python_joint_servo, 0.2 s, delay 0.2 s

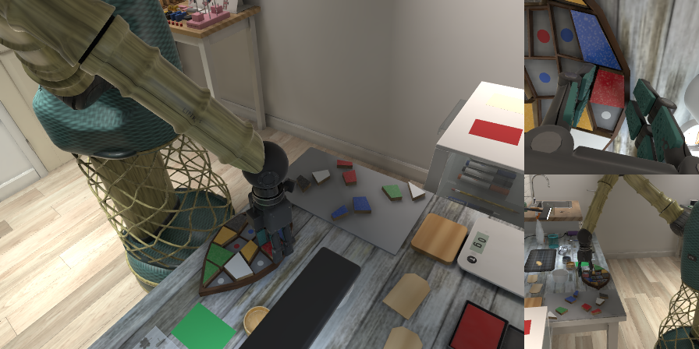R joints 141 33 6 114 -53 -38 -27, 659 -374 41, 0 0 -100, 83 -55 0, 50. Torso joints 531. Camera 868 -811 668, -34 68 -65, 93 36 -10
arm.servo_j([2.465, 0.576, 0.111, 1.983, -0.931, -0.662, -0.468])
arm.gripper.move(0.050)
torso.move(0.531)

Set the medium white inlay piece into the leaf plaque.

arm.servo_j([2.481, 0.549, 0.151, 1.990, -0.908, -0.689, -0.439])
torso.move(0.530)
